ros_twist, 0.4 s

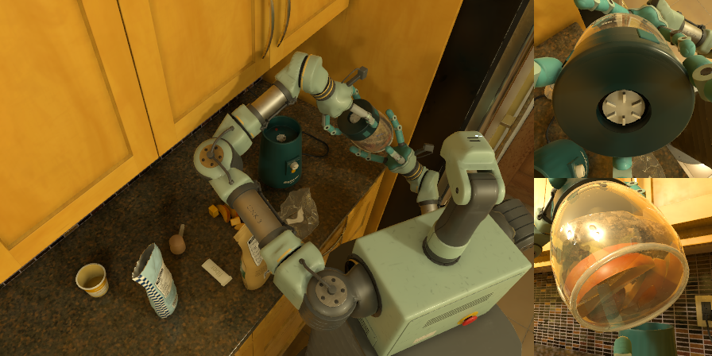R 458 -164 1189, 40 62 67, 91 -17 -37, 142, tips 0 -82 147, 71 41 146, -71 41 147. L 468 -84 1286, -7 -65 -76, -90 -29 33, 97, tips 0 56 147, 48 -29 145, -49 -29 146. Base. Camera -235 461 2105, 57 -24 -78, -38 -93 1

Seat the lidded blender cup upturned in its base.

right_twist: {linear: {x: 0.004, y: 0.046, z: 0.053}, angular: {x: 0.00, y: -0.01, z: 0.00}}
right_gripper: {position: 0.142}
right_thumb: {thumb_x: 0.000, thumb_y: 0.000, thumb_z: 0.000}
right_index: {index_x: 0.000, index_y: 0.000, index_z: 0.000}
right_middle: {middle_x: 0.000, middle_y: 0.000, middle_z: 0.000}
left_twist: {linear: {x: 0.000, y: 0.000, z: 0.000}, angular: {x: 0.00, y: 0.00, z: 0.00}}
left_gripper: {position: 0.082}
left_thumb: {thumb_x: 0.000, thumb_y: 0.000, thumb_z: 0.000}
left_index: {index_x: 0.000, index_y: 0.000, index_z: 0.000}
left_middle: {middle_x: 0.000, middle_y: 0.000, middle_z: 0.000}
cmd_vel: {linear: {x: 0.000, y: 0.000}, angular: {z: 0.000}}
